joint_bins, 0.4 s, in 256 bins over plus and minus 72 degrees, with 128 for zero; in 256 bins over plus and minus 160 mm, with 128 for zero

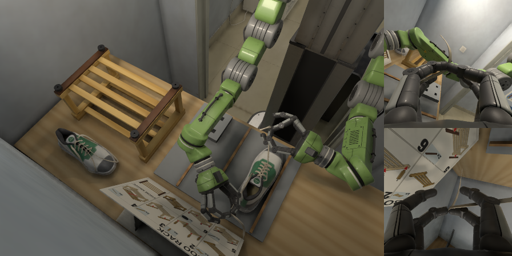R joints -2 15 35 49 83 -76 -158, 700 21 193, 47 81 -36, -87 36 -34, 42, tips 18 -27 140, 18 31 147, -18 8 132, -18 -7 132. L joints 8 -30 71 63 134 -119 89, 440 -4 314, 2 -100 4, -83 1 56, 0, tips 17 4 129, 18 -5 132, -18 -31 147, -18 38 146. Torso joints 747. Base. Camera 878 60 1024, -38 -31 -87, -57 82 -4

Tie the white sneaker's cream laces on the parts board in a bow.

131 130 126 120 161 116 148 85 128 128 128 128 128 128 128 128 128 128 128 128 132 128 117 136 133 122 79 0 128 128 128 128 128 128 128 128 128 128 128 128 128 128 128 128
